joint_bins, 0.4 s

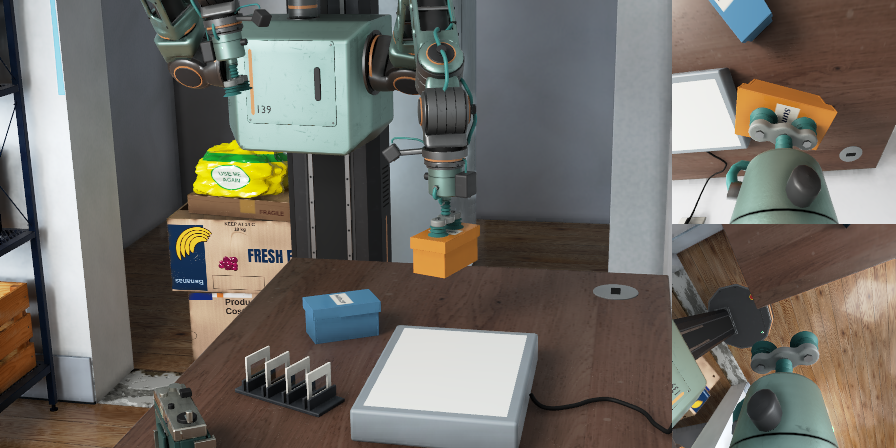R joints 142 3 66 92 52 -52 98, 457 46 1071, -2 15 -99, 100 4 -2, 40. L joints 131 17 -15 80 0 -49 54, 598 465 888, 0 1 -100, -97 23 0, 0. Torso joints 572. Camera 2211 938 1386, -89 -36 -28, -37 93 -3

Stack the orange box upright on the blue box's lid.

128 128 128 128 128 128 128 255 120 110 136 119 115 124 102 0 128
